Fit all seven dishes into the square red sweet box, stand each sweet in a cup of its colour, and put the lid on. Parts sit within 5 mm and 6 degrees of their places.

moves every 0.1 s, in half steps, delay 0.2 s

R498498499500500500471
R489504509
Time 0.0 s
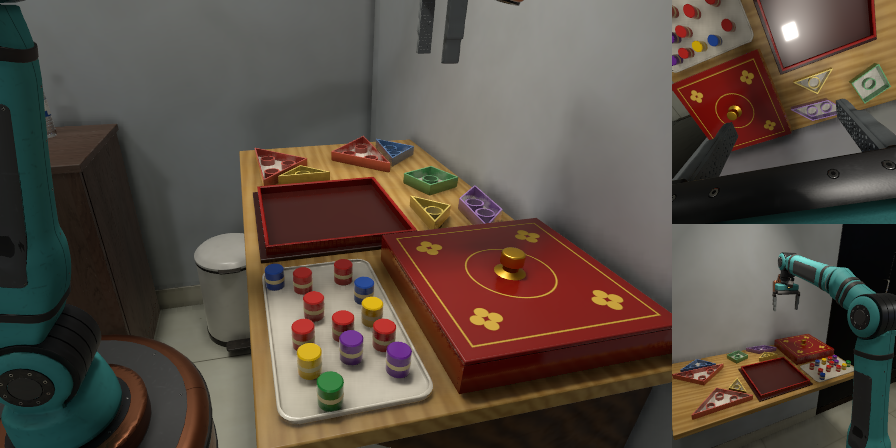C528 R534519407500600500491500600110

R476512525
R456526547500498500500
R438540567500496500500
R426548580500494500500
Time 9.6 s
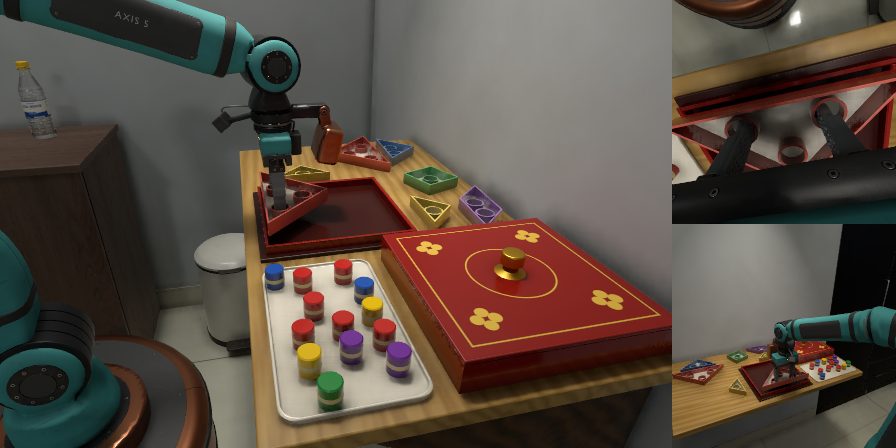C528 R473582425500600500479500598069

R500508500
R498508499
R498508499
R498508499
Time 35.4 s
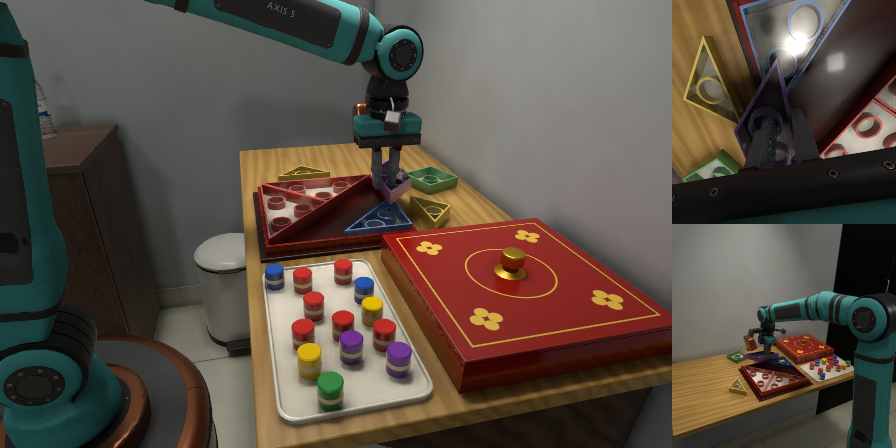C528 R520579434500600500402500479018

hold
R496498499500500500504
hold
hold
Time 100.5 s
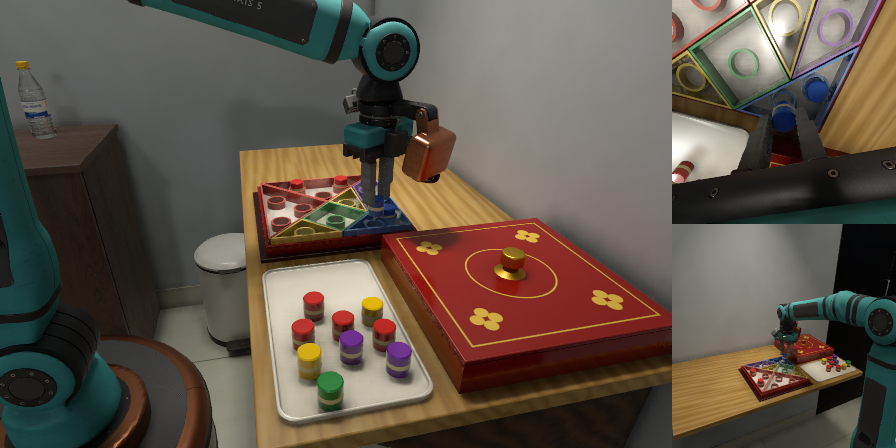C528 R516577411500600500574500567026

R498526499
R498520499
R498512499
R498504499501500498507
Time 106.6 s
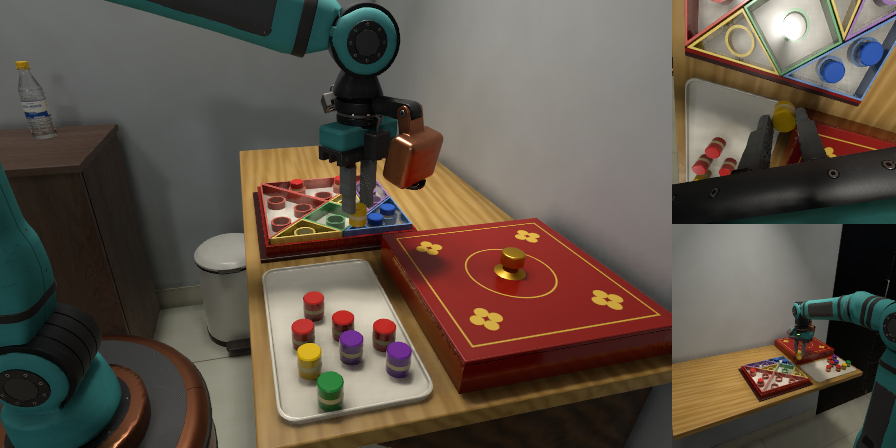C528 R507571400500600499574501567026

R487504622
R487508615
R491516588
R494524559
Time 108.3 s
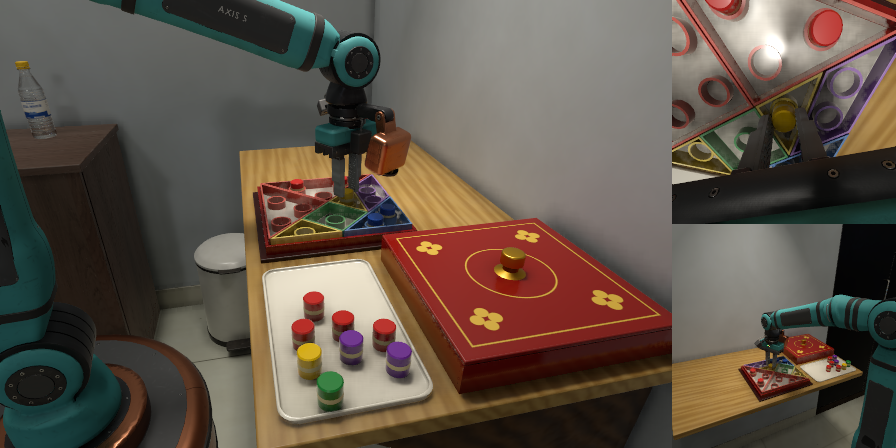C528 R504582433499600500574500567026

R498500499501500498507
hold
hold
hold
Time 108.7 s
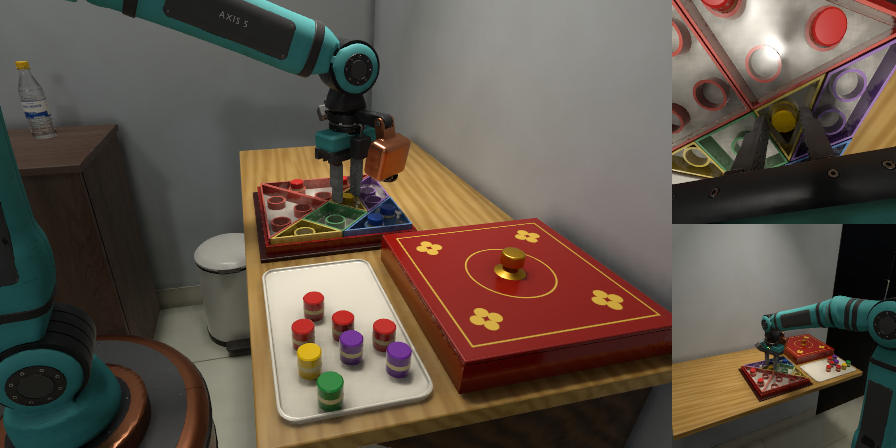C528 R504584433500600500574500567033

hold
R497478493
R495460482
R490454447
R484466409
R480482380
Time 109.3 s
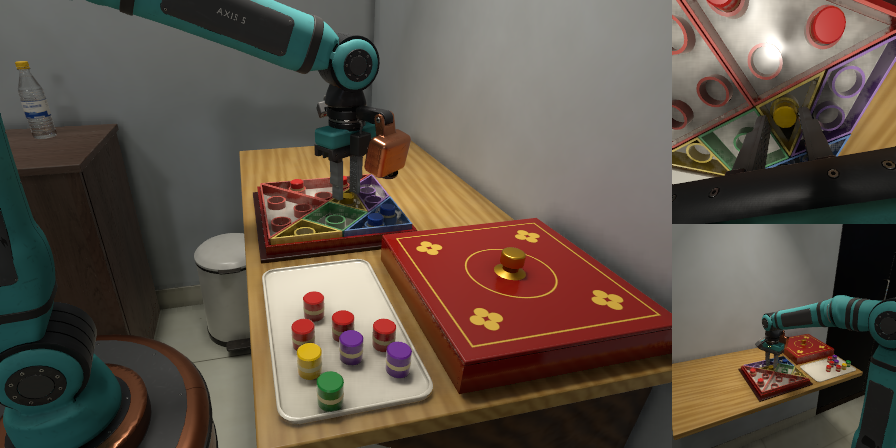C528 R504580431500600500574500567033

R477492371
R478496369
R478498369497500501500
R479498367
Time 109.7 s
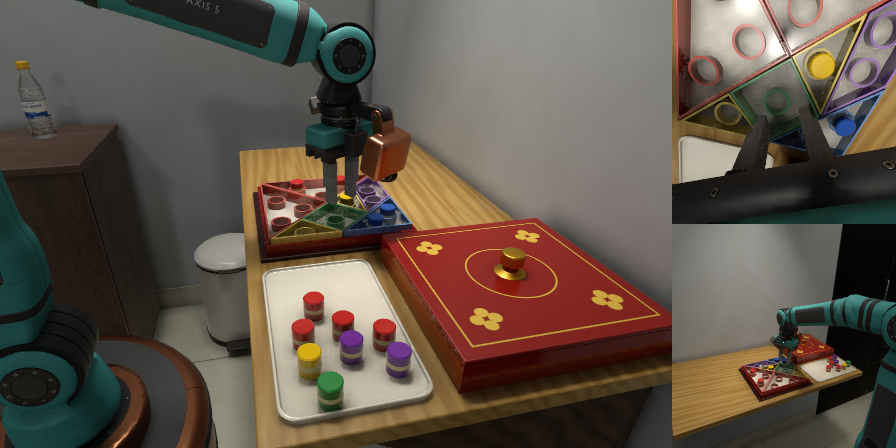C528 R500577410500600501574499567033

R479498367
R476498368
R478498369
R478500372
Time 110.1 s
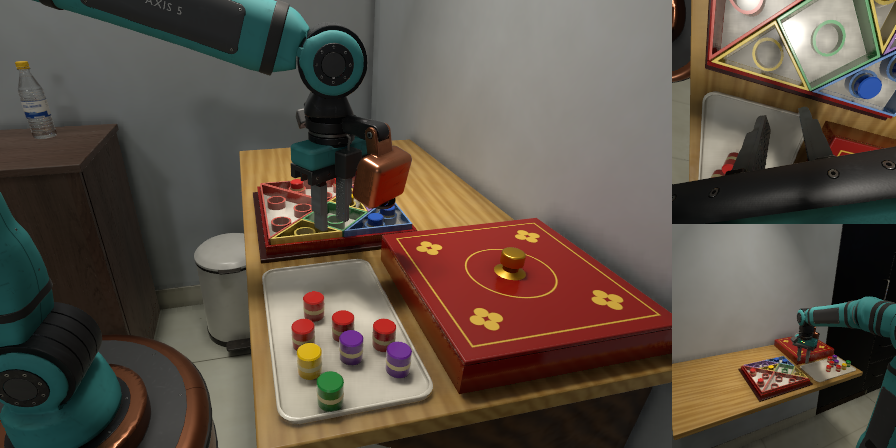C528 R497577387500600501574500567033

R479504377
R483508401
R487512431
R493510464
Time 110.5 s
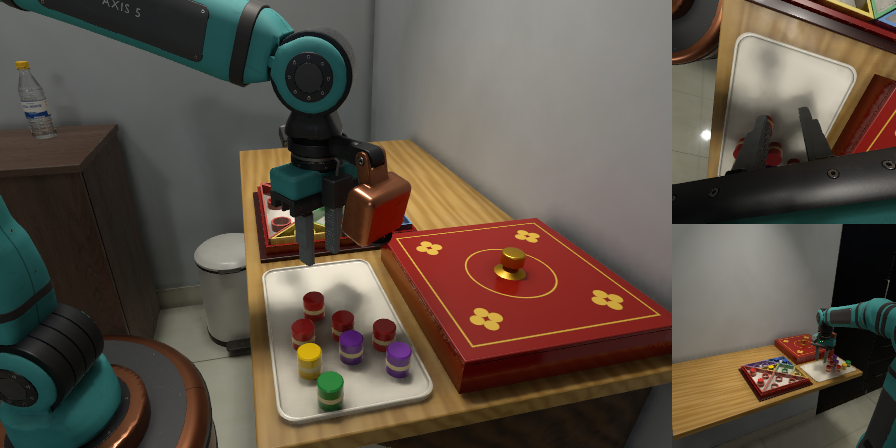C528 R493577365500600501574500567033

hold
R498500496
hold
hold
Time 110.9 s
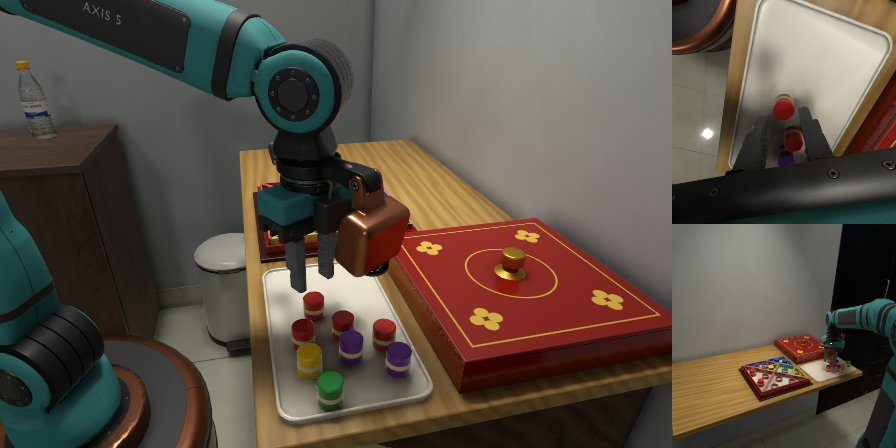C528 R492579358500600500574500567033

R500514500
R500530500
R498538499
R497532501
R497518501
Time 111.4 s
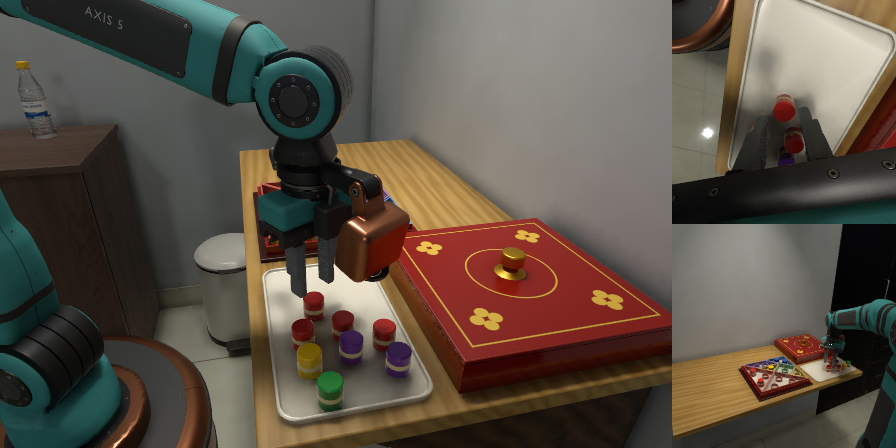C528 R492581358500600500574500567033

hold
R498500499
R498498499500500500490
hold
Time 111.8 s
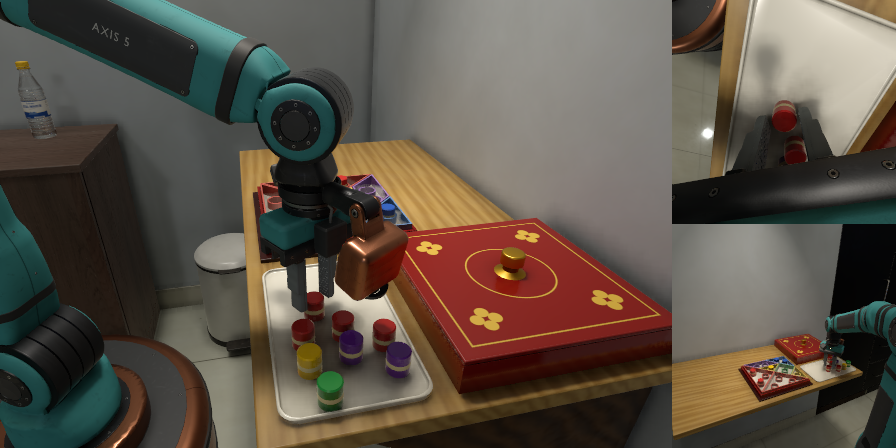C528 R492586358500600500574500567033

R499498502
hold
hold
hold
R498476503
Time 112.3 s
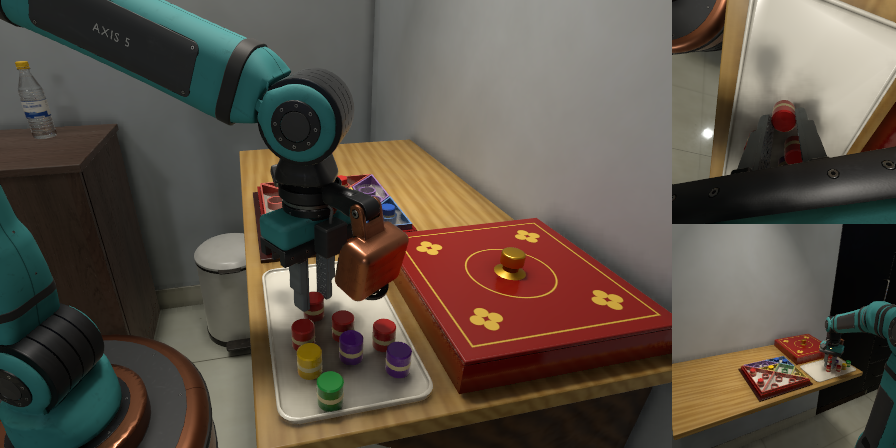C528 R492586358499600500574500567026

R499452512
R499432540
R499430572
R500448604
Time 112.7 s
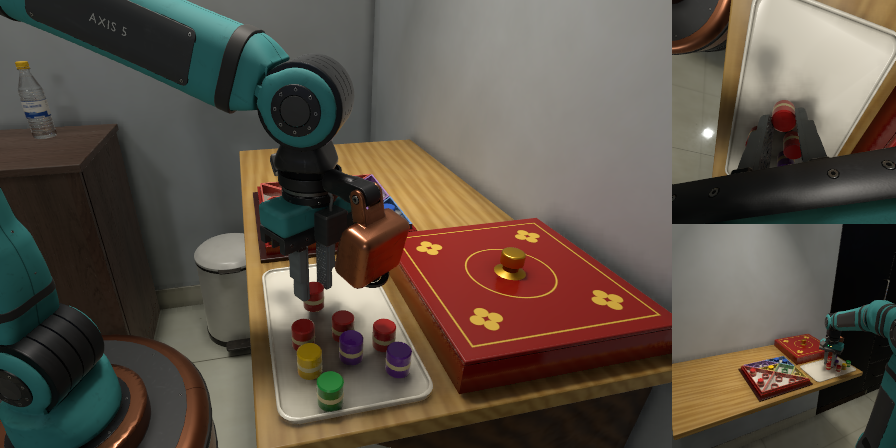C528 R492579360500600500574500567026

R497470621
R499490630
R499496633
R498500634
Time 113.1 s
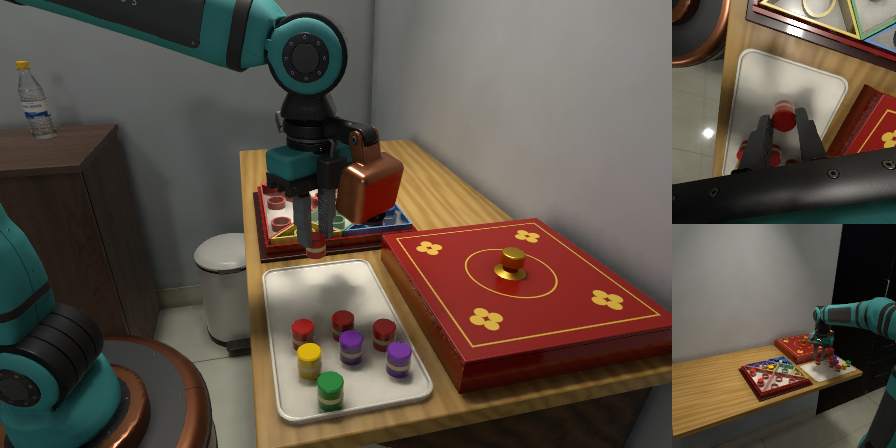C528 R492573377500600499574501567026

R498500634
R498500634
R500498635
R498498634
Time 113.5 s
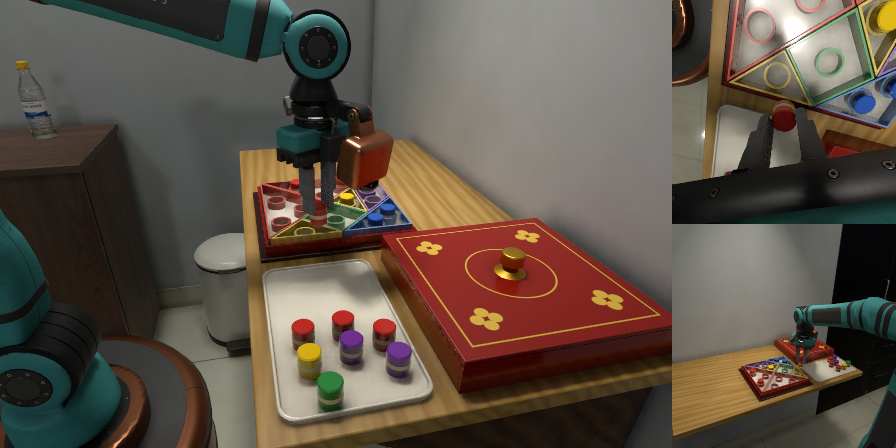C528 R493573404500600499574501567026

R499500633
R499502630
R501504624
R499510598
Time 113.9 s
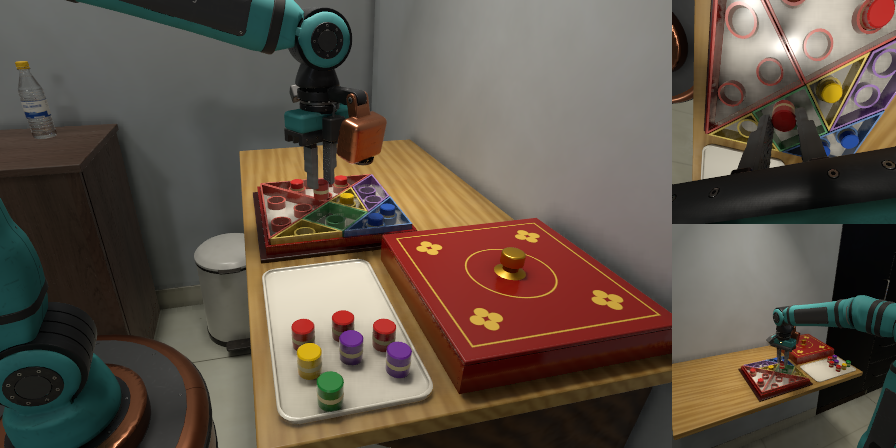C528 R493573427500600499574501567026

R499514569
R497512537
hold
hold
